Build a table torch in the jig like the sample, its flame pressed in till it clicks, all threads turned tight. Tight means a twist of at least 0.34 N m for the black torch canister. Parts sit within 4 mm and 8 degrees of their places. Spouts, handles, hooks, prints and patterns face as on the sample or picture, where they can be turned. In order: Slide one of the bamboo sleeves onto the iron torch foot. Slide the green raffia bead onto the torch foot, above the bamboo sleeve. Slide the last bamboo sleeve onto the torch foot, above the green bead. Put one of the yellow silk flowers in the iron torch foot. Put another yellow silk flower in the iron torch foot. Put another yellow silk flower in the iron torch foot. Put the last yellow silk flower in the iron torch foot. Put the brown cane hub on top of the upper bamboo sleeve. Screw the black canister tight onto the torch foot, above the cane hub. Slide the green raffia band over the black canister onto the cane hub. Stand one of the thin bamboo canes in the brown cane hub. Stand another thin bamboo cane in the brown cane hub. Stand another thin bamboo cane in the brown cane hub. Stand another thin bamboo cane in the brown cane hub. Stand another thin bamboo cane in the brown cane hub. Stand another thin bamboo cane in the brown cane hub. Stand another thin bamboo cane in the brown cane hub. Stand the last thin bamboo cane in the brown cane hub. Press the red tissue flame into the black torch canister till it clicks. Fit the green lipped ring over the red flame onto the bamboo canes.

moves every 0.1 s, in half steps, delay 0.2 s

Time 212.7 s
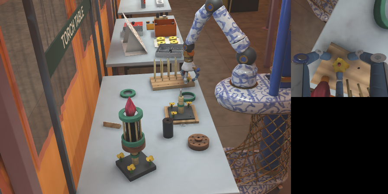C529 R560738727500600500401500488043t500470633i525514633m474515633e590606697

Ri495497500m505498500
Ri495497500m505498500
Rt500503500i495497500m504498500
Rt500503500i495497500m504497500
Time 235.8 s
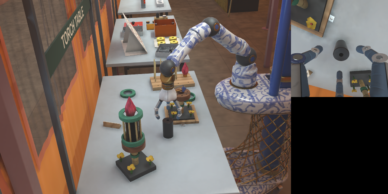C529 R519714590500600501494501400096t500443647i549528647m452528647e576619641

hold
hold
R501506498t500504500i498499500m502499500
R501516498t500506500i496498500m504498500
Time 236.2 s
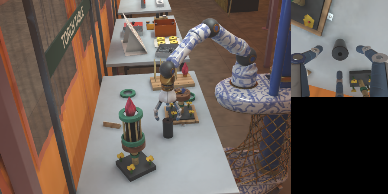C529 R519715589500600500494500400096t500443647i549528647m452528647e575620640

R501530498
R500540500t500503500i496497500m504498500
R500544500t500504500i496497500m504498500
R500540500t500504500i496497500m504497500
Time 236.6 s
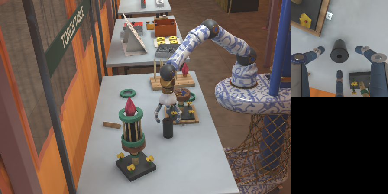C529 R519719589500600500494500400088t500449647i545527647m455526647e574621639

R502530501t500505500i496498500m504497500
R500520500t500505500i496498500m504497500
R500510500t500505498i496498499m504497498
Rt500505496i496498497m505498496
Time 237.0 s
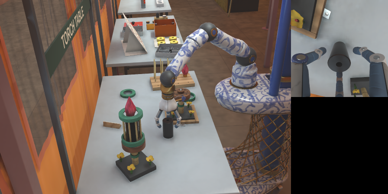C529 R519727589500600500494500400077t500454647i541523647m459523647e572625638

Rt500505494i496498496m504498495
Rt500504494i495497494m504498494
Rt500505494i496497494m504498494
Rt500504495i496498494m504498494
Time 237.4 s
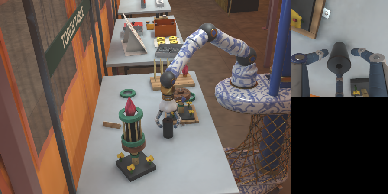C529 R519728589500600500494500400064t500461642i536521643m465520642e572625637

Ri496498494m504498494
Ri496498494m504497495
Rt500501499i496498496m500499500
Rt500502498i496498498m499500501
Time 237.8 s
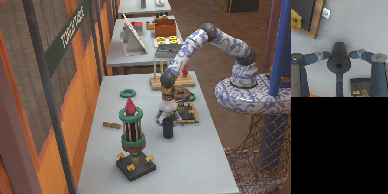C529 R519728589500600500494500400053t500465636i530517636m470517635e572625637

Rt500505500i495497498m507496497
Rt500513498i485491493m519489489
R500492500t500521493i476485484m528484480
R500484500t500523490i474485482m528484480
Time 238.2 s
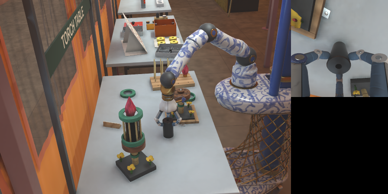C529 R519728589500600500494500400049t500466636i527516633m472516634e572625637

R500472500t500524489m526485482
R502462501i474486483
R502450501
R501448503t500523488
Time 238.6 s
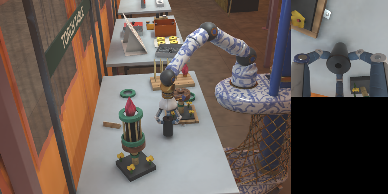C529 R519724589500600500494500400047t500467637i527515633m473516633e573624638

R499458502
R500474500
R501486498
hold
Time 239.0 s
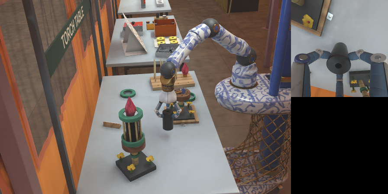C529 R519715589499600500494500400047t500468637i527515633m473516633e575620640

hold
hold
R501492506500494500500
R504486512500488500500
R510474522500480500500
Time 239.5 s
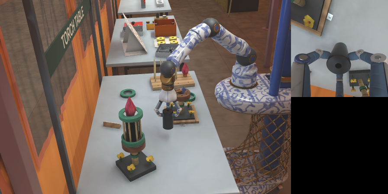C529 R519714589500600500494500400047t500468637i527515633m473516633e575620640

R516464531501472498500
R520448543501460498500
R524438553501450498500t500524487i474486484m526484482
R527430562501442498500
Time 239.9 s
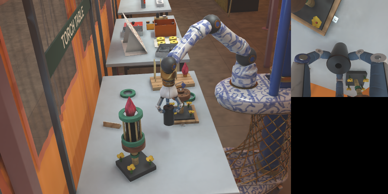C529 R521709593500600500508500400047t500468637i527515633m473516633e578615644

R531426564501438498500
R532424567503436499500
R532426567503436499500
R534434571501432498500
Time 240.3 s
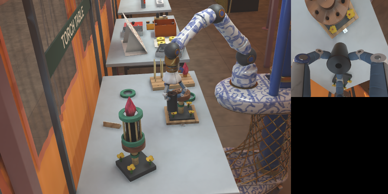C529 R526695605500600500546500411047t500468637i527516633m473516633e586605655

R536442574502428497500
R533456575502428497500
R532472569501434498500
R527488559501444498500
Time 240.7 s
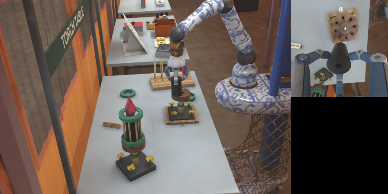C529 R533681620500600500583500444047t500468637i527516633m473516633e598597665

R523500547503454499500
R514506530503468499500
R507504519501480498500
R504502509
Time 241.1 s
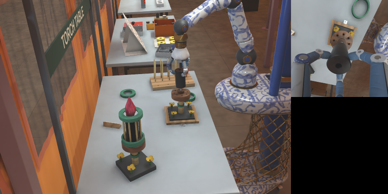C529 R538678632500600500598500483047t500468637i527516633m473516633e608592669

hold
Rt500524486m526483483
hold
hold
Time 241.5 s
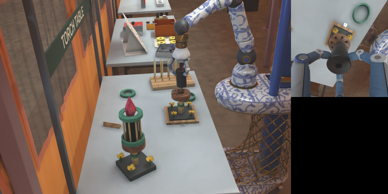C529 R540679635500600500600500492047t500468637i527516633m473516633e610592670

R499504502498500503500
R500512504496500507500
R500518504496500507500
R501520503
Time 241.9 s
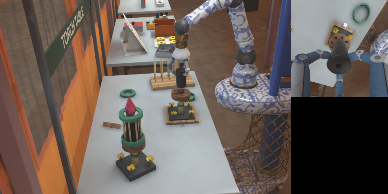C529 R539680635499600499600500491047t500468637i526516633m473516634e610592670

R500520500499500502500i475485485
R500518500
hold
hold
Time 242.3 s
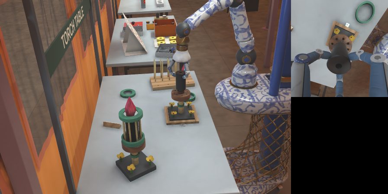C529 R539684635496600497600503491047t500468637i526516633m473516634e611592670

R500502500502522497500t500522487i477486487m525485484
R498502499503548492500t500518490i483489492m520488489
R498500499501576494500t500515492i486491494m516490492
R500500500499598497500t500512494i488492496m513490494
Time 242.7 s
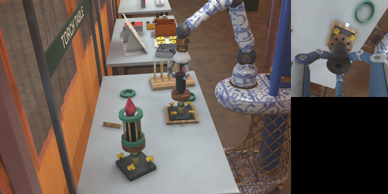C529 R539685635497600498599503486047t500468637i526516633m473516634e609592670

R501500498499608502500t500510496i490493496m511490495
R501500498499610502500t500509497i491494497m509492496
R500500500499610502500t500508497i492495497
R500500500497610501500t500508497m508493496
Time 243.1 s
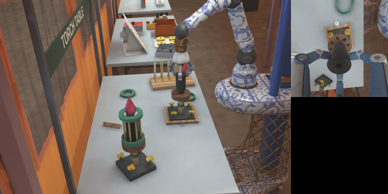C529 R539685635500600500571500429047t500468636i527516634m473517634e608593668

R500500500497610501500t500507497i493496497
R500500500499610502500i493496498m508494497
R500500500499610502500
R502500501499608502500t500507498i494496498
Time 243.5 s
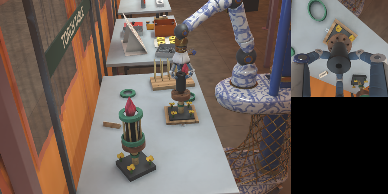C529 R539685635500600500499500400048t500467637i527516634m472516634e609592667

R502500501497608501500
R502500501497610501500t500506498
R502500501499610502500m508493496
R503500499499610502500
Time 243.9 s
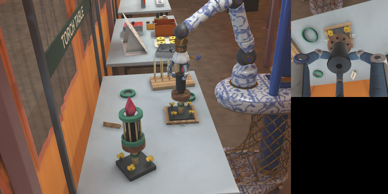C529 R539685635500600500428500430048t500467637i527516635m472517635e609592666

R503500499499608502500
R503500499499608502500
R503500499499610502500
R503500499499610502500
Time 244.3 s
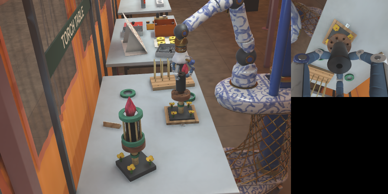C529 R539685635500600500400500502048t500468636i527517635m472517635e610592664

R503500499499610502500
R503500499499608502500
R503500499499608502500
R503500499499610502500
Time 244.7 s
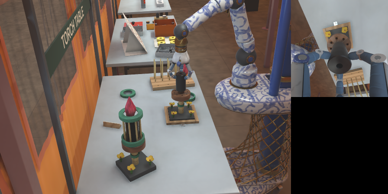C529 R539685635500600500432500573048t500468636i527517635m472517635e610592663

R501500498499610502500
R501500498499610502500
R501500498499608502500
R501500498499604502500
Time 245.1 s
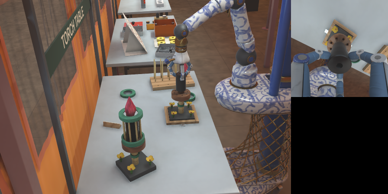C529 R539685635500600500504500600048t500468637i528516635m473517635e610592662

R501500498499588502500
R501500498500564500500
R501500498500536500500
hold
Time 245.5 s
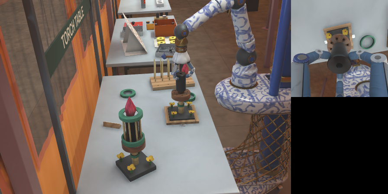C529 R539685635500600500569500572048t500467637i528516635m473517634e611592662

hold
Ri492497497m506493497
Ri494497498m504495498
R501500498500496500500t500502500i498499500m502498500
R501500498500490500500t500499501i500500501m500500501
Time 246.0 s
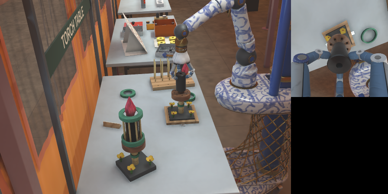C529 R539685635500600500580500560048t500467637i528516635m473517634e611592661

R501500498500472500500i501500502m499501502
R501502498500452500500t500498502i502501503m499501503
R500502500501426498500t500497504i502501504m498501504
R498500499501404498500t500496505i503501506m497502505
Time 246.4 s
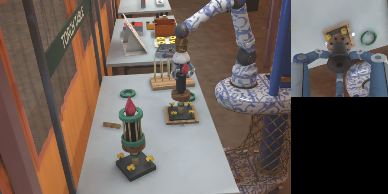C529 R539685635500600500571500570052t500466638i529518637m472517636e611592661

R498500499501394498500t500496504i502500504
R500500500500394500500t500498501i502500501m497501502
R502498501500394500500t500499499i501500499
R500498500501394498500i501501499m498500500
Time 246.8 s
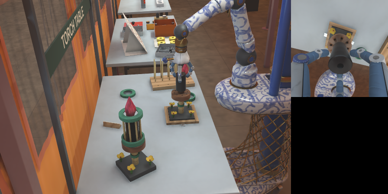C529 R539685635500600500511500599060t500461643i533519642m469520641e610592662

R499500502501392498500
R500500500501392498500
R500500500500394500500m499500500
R500500500500394500500
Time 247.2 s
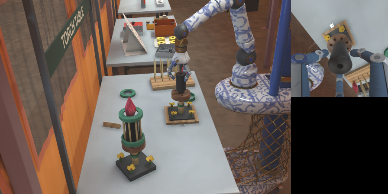C529 R539685635500600500438500579062t500460642i534519641m467520642e610592663

R499500502503394499500
R499498502503392499500
R500500500501394498500
R500500500501394498500
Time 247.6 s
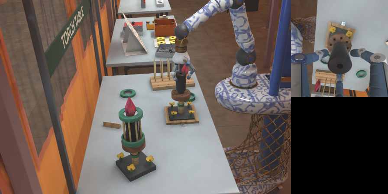C529 R539685635500600500401500513062t500460642i534520641m466520642e610592664

R500500500501394498500
R500500500501394498500
R500500500501394498500
R500500500503392499500
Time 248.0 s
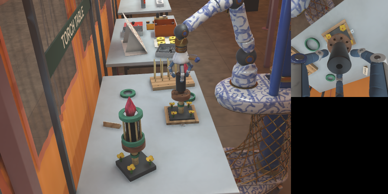C529 R539685635500600500420500440062t500460642i534520641m466520642e609592665

R500500500503394499500
R500500500501394498500
R500500500501394498500
R500500500501392498500
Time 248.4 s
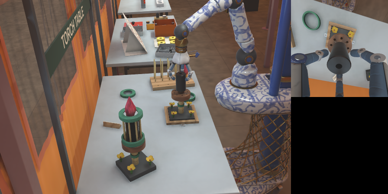C529 R539685635500600500485500401062t500460642i534520641m466520642e609592666

R502500501501394498500
R500500500501394498500
R500500500501394498500
R500498500500392500500
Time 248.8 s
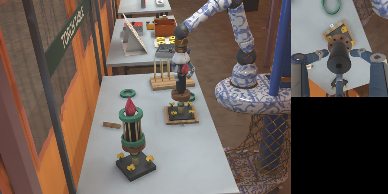C529 R539685635500600500558500419062t500460642i534520641m466520642e608592667

R500498500500392500500
R502500501503396499500
R500500500503416499500
R500500500500440500500
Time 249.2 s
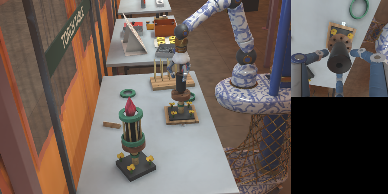C529 R539685635500600500599500484062t500460642i534520641m466520642e608593668

R499498502500468500500
R500500500500488500500
hold
hold
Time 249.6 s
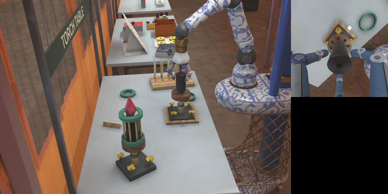C529 R539685635500600500598500521062t500460642i534520641m466520642e607593669

R500498500500504500500t500502498i498499497m502499497
R500498500500508500500t500505493i496498494m504498494
R500500500500508500500t500505494i496498494m504498494
R502500501500508500500t500503496i496498494m504498494
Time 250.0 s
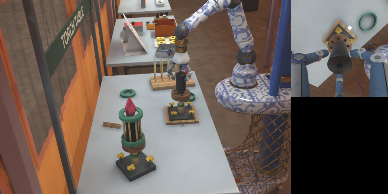C529 R539685635500600500598500520059t500462641i533519640m467519640e607593669

R500500500500508500500i496498496m504498496
R500498500500508500500t500500501i500499500m504497498
R500498500500508500500t500499504i498499500m502499500
R500498500500512500500t500502502i493497498m505497498
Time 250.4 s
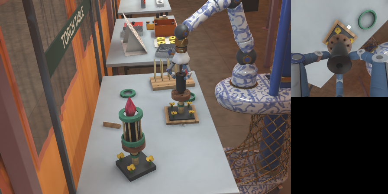C529 R539685635500600500599500514051t500465636i529517634m472517634e607593669

R500500500500528500500t500506500i490495496m508495497
R500500500499550502500i490495496
R500498500497578501500m508495497
R500498500497598501500
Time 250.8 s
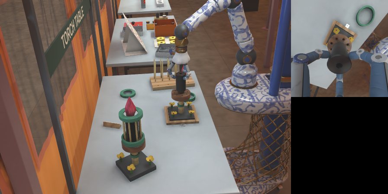C529 R539685635500600500600500498049t500466639i528516634m473516634e608593669

R499498502499610502500
R500498500499612502500
R500498500497614501500
R499498502497612501500
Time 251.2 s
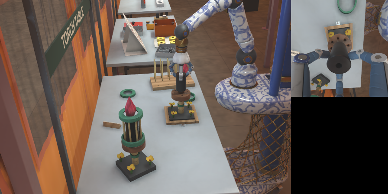C529 R539685635499600500574501433049t500466639i528515634m473516634e609592668

R500498500498612499500
R502498501500612500500
R502498501499614502500
R502498501499612502500
